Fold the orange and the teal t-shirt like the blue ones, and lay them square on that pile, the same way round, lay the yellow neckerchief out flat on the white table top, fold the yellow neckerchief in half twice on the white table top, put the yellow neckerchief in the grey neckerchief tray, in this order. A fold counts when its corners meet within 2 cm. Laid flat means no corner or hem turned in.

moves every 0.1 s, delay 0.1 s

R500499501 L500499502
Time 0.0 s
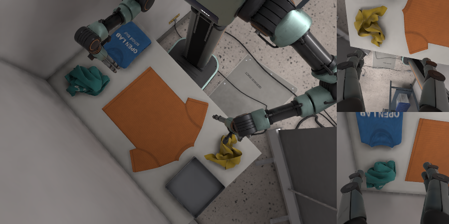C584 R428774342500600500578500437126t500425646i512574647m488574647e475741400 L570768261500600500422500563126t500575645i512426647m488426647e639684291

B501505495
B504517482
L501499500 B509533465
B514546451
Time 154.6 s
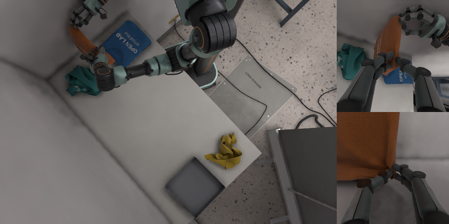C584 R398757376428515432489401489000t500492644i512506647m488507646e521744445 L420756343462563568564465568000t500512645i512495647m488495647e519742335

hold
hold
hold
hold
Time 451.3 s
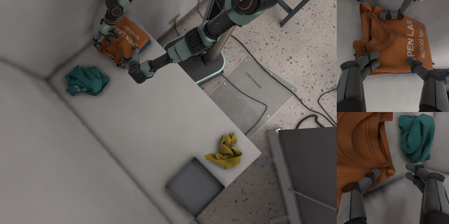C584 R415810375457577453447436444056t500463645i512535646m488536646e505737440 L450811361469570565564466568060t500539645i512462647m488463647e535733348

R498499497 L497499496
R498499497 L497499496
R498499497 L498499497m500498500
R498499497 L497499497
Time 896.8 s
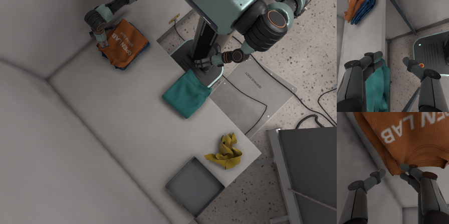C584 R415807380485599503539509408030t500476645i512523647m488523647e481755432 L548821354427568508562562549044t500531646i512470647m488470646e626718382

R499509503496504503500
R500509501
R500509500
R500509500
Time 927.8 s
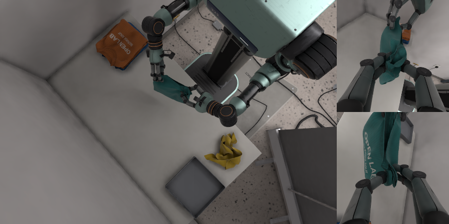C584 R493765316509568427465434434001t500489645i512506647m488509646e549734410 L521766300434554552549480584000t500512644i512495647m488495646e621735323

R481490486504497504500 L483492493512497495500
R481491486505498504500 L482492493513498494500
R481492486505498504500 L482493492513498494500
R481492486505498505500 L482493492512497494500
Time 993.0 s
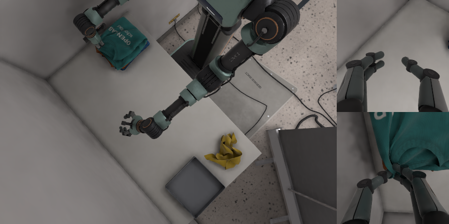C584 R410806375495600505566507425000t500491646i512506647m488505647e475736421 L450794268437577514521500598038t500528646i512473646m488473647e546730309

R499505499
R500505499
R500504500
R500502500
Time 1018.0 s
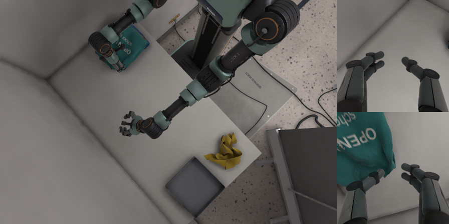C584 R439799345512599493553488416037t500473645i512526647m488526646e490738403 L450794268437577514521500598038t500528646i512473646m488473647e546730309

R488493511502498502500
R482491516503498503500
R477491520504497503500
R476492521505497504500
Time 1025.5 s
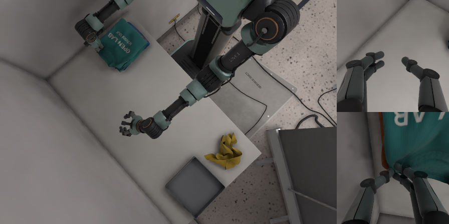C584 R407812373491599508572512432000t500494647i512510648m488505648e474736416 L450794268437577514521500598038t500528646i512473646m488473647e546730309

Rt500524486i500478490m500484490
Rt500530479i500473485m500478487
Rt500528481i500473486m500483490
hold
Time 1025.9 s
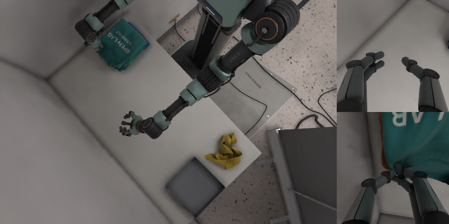C584 R407812373491599508572512432000t500498645i512509647m488498643e474736416 L450794268437577514521500598038t500528646i512473646m488473647e546730309

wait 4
R502498501
R502496502
R502496504
R503498504
R503499503
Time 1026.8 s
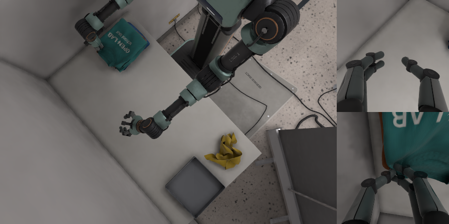C584 R407811374491599508572512432000t500498645i512509647m488498643e474736417 L450794268437577514521500598038t500528646i512473646m488473647e546730309

R502499502
hold
hold
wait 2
Rt500523484i500477488m500489493
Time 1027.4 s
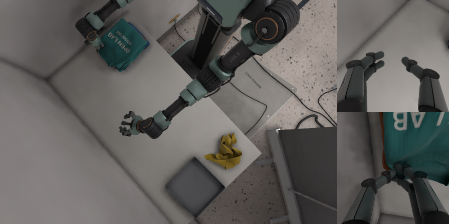C584 R408811375491599508572512432000t500498645i512509647m488498643e475736418 L450794268437577514521500598038t500528646i512473646m488473647e546730309

Rt500507493i500490494m500502499
Rt500487499i500506498m500517502
Rt500482501i500512500m500518503
Rt500478502i500514500m500520504
Rt500485502
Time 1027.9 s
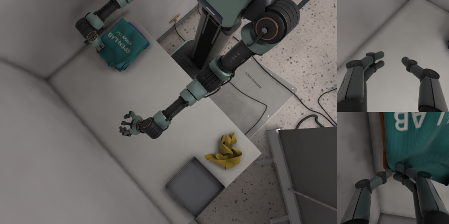C584 R408811375491599508572512432009t500486644i512515646m488511645e475736418 L450794268437577514521500598038t500528646i512473646m488473647e546730309

Rt500494500i500504500m500508501
hold
Rt500502500m500502500
Ri500499500
R500498501
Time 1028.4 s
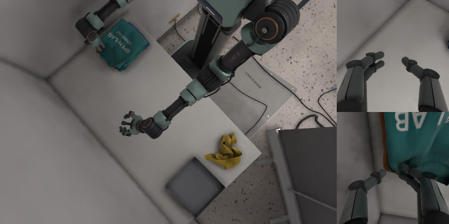C584 R408811375491599508572512432027t500477645i512522646m488521646e475736418 L450794268437577514521500598038t500528646i512473646m488473647e546730309

R500497502
R500496502
R500496501
R500495501
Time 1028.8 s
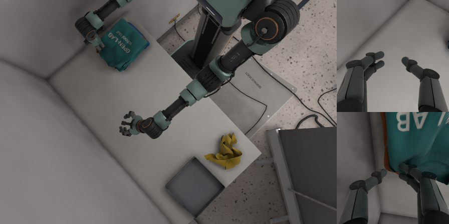C584 R407810375491599508572512432026t500478645i512521646m488521646e474736419 L450794268437577514521500598038t500528646i512473646m488473647e546730309

R500494500
R501494501
R501493500
R502491500
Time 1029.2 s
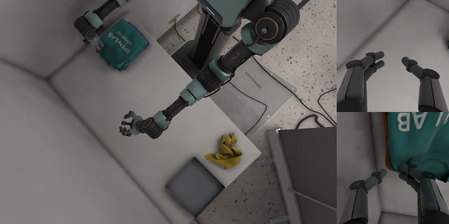C584 R407808375491599508572512432026t500478645i512521646m488521646e474736419 L450794268437577514521500598038t500528646i512473646m488473647e546730309

R502489500
R502487500
R503486499
R503484499
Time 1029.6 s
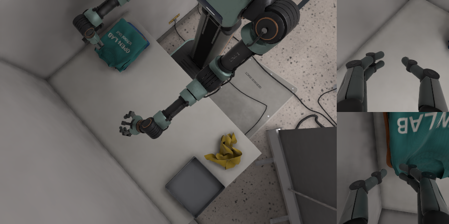C584 R407804375491599508572512432026t500478645i512521646m488521646e474736420 L450794268437577514521500598038t500528646i512473646m488473647e546730309

R502483499
R501483500
R501486500
R501491501
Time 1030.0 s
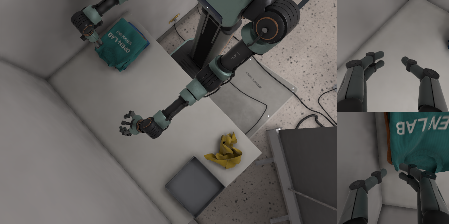C584 R408797375491599508572512432026t500478645i512521646m488521646e475736421 L450794268437577514521500598038t500528646i512473646m488473647e546730309

hold
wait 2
R501498499t500491500i500508500m500509500
R503498498t500483500i500517500m500517500
R505499496500499499500t500475500i500524500m500524500
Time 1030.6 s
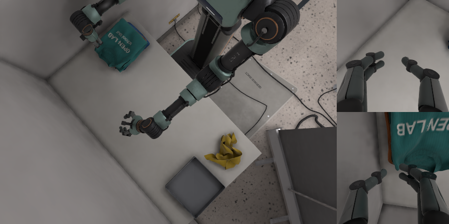C584 R408796375491599508572512432028t500477645i512522646m488522646e474736421 L450794268437577514521500598038t500528646i512473646m488473647e546730309

R507499494499499499500t500473500i500528500m500528500
R508499492t500476500i500525500m500525500
R509499493499500499500
R508500493499500498500
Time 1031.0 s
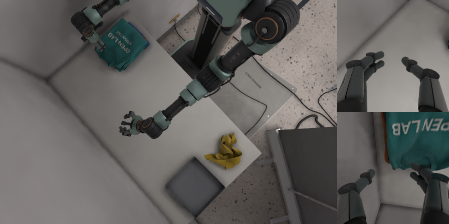C584 R410796372492599507573511432086t500448646i512551647m488551647e476736420 L450794268437577514521500598038t500528646i512473646m488473647e546730309

R507500493498499498500
R508500493
R508499493499499499500
R508499493499500499500
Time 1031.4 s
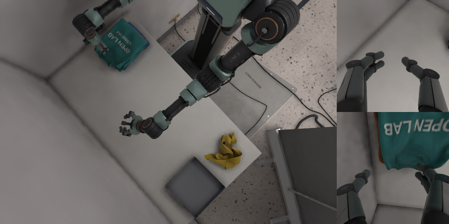C584 R413796369494600505574508433101t500440646i512559647m488559647e477737418 L450794268437577514521500598038t500528646i512473646m488473647e546730309

R508500493499500499500
R508501493499499499500
R508500493499499499500
R507500494499500499500
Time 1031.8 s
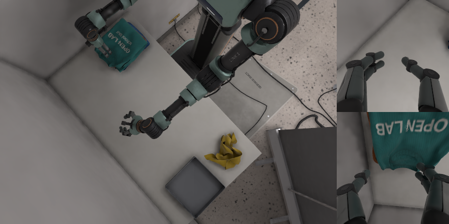C584 R416797366496600504574506433102t500440646i512559647m488559647e479737416 L450794268437577514521500598038t500528646i512473646m488473647e546730309

R507502494499500499500
R507503494499499499500
R507503493499499499500
R507503494499500499500
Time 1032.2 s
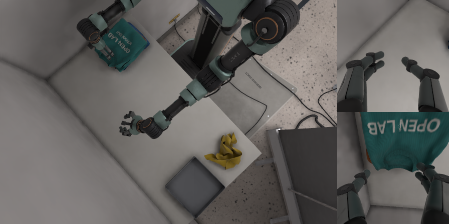C584 R419798363498600502575504434102t500440646i512559647m488559647e480737414 L450794268437577514521500598038t500528646i512473646m488473647e546730309

R507504494499500499500
R507505494
R506505495499499499500
R506506495498499499500
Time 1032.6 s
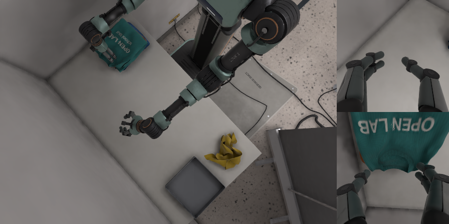C584 R421800361499600501575502434102t500440646i512559647m488559647e482738412 L450794268437577514521500598038t500528646i512473646m488473647e546730309

R505507496
R504508498499500499500
R502508500
R501509500
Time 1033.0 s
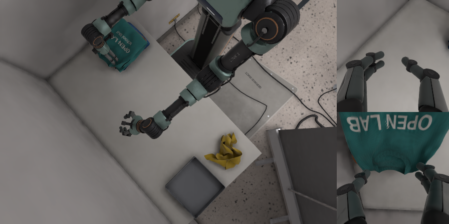C584 R423803359500600500576500434102t500440646i512559647m488559647e483738411 L450794268437577514521500598038t500528646i512473646m488473647e546730309

R501509500
R501509501
R501509501
R501509501
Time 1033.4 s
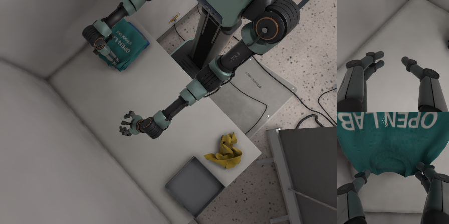C584 R423807359501600500576499434102t500440646i512559647m488559647e482737411 L450794268437577514521500598038t500528646i512473646m488473647e546730309

R501509500
R501509500
R501509500
R501506500
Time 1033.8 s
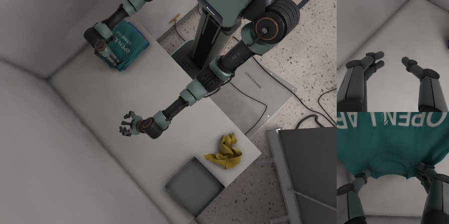C584 R423811359501600500576499434102t500440646i512559647m488559647e482737410 L450794268437577514521500598038t500528646i512473646m488473647e546730309

R501503501
R500501501
hold
hold
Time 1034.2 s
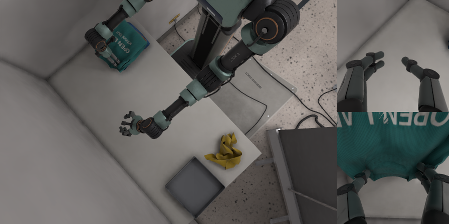C584 R423814359501600500576499434102t500440646i512559647m488559647e482737410 L450794268437577514521500598038t500528646i512473646m488473647e546730309

R501499500
hold
R501500500
R501501500
R501501501
R501501501
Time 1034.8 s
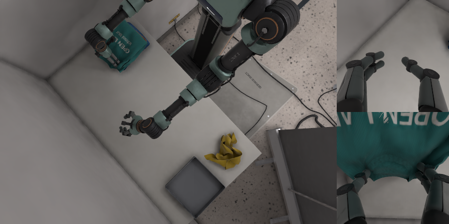C584 R423814359501600499576499434102t500440646i512559647m488559647e481737410 L450794268437577514521500598038t500528646i512473646m488473647e546730309

hold
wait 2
R501500501500501500500t500492500i500508500m500508500
R501500501500503500500t500489501i500516500m500514500
R501499501500504500500i500517499m500512500
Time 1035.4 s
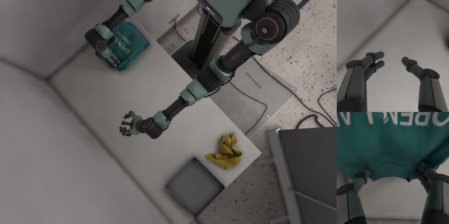C584 R423814359501600499575499434104t500439646i512560647m488560647e481737410 L450794268437577514521500598038t500528646i512473646m488473647e546730309

R501499501500503500500t500491500i500515498m500507500
R501500502500503500500t500492498i500509497
R501500502500504501500t500493497
R501499502500504501500t500495497i500502499
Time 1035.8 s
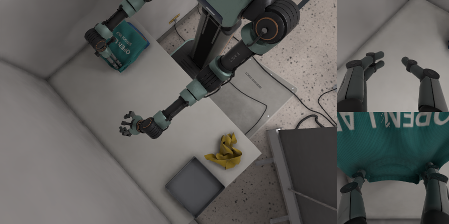C584 R423814359501600499572499431126t500427646i512578646m488573647e481737410 L450794268437577514521500598038t500528646i512473646m488473647e546730309

R501499502500503500500i500500499
R501499502500503500500i500498500
R501500501500503500500i500497500
R501500501500503500500t500499500i500497501
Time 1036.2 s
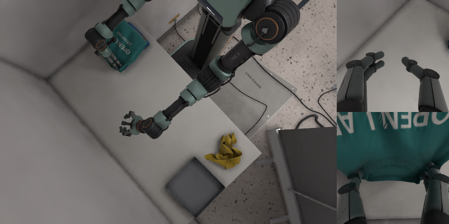C584 R423814359501600499569499427126t500424644i512578645m488573647e482737411 L450794268437577514521500598038t500528646i512473646m488473647e546730309

Ri500497501m500501499
Rt500501500i500497501
Rt500501501i500497501
Ri500497501
Rt500501501i500497501
Rm500502500
